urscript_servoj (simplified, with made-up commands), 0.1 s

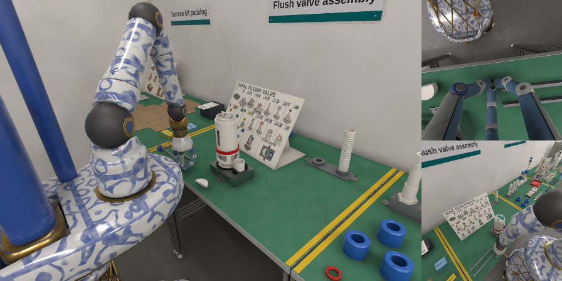R joints -37 44 -2 125 10 12 -26, 350 204 22, -1 0 -100, 62 78 -1, 9, tips 0 -11 146, 11 7 146, -12 6 146. Torso joints 585. Base. Camera -74 -606 593, 51 73 -45, 79 -60 -8
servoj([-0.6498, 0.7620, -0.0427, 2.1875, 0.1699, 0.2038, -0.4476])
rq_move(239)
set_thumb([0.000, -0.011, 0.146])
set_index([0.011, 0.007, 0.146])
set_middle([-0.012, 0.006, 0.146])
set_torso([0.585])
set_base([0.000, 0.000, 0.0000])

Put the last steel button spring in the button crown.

servoj([-0.6872, 0.6930, -0.0837, 2.2051, 0.2256, 0.2602, -0.4958])
rq_move(255)
set_thumb([0.000, -0.003, 0.142])
set_index([0.000, 0.000, 0.140])
set_middle([-0.002, 0.000, 0.141])
set_torso([0.587])
set_base([0.000, 0.000, -0.0001])
